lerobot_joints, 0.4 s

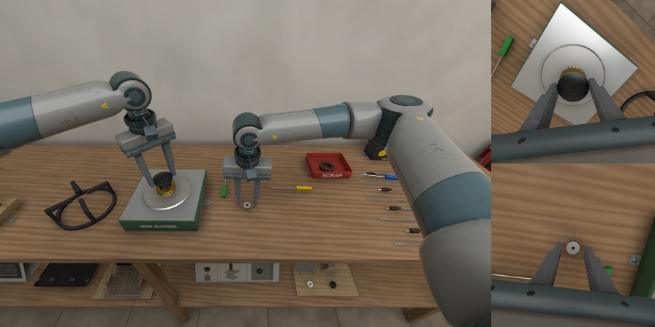R joints 90 35 -95 114 -92 85 -82, 539 -131 36, 0 0 -100, 30 95 0, 42. L joints 94 28 -87 96 -86 94 -82, 624 112 123, 0 0 -100, -50 87 0, 58. Torso joints 692. Base. Head -15 40. Camera 139 -22 547, 74 -19 -65, -25 -97 0
{"right_j1.pos": 90.2, "right_j2.pos": 34.5, "right_j3.pos": -95.3, "right_j4.pos": 114.2, "right_j5.pos": -92.3, "right_j6.pos": 85.2, "right_j7.pos": -82.4, "right_grip.pos": 32, "left_j1.pos": 94.2, "left_j2.pos": 27.7, "left_j3.pos": -87.4, "left_j4.pos": 95.7, "left_j5.pos": -86.1, "left_j6.pos": 94.3, "left_j7.pos": -81.8, "left_grip.pos": 45, "t1.pos": 692.3, "forward.pos": 0.0, "left.pos": 0.0, "turn_left.pos": 0.0, "pan.pos": -14.6, "tilt.pos": 40.2}

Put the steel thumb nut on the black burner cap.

{"right_j1.pos": 89.1, "right_j2.pos": 34.4, "right_j3.pos": -95.8, "right_j4.pos": 114.1, "right_j5.pos": -93.6, "right_j6.pos": 84.5, "right_j7.pos": -82.4, "right_grip.pos": 32, "left_j1.pos": 94.0, "left_j2.pos": 27.8, "left_j3.pos": -87.5, "left_j4.pos": 95.8, "left_j5.pos": -86.4, "left_j6.pos": 94.1, "left_j7.pos": -81.7, "left_grip.pos": 38, "t1.pos": 692.3, "forward.pos": -0.1, "left.pos": 0.0, "turn_left.pos": 0.0, "pan.pos": -14.5, "tilt.pos": 40.2}
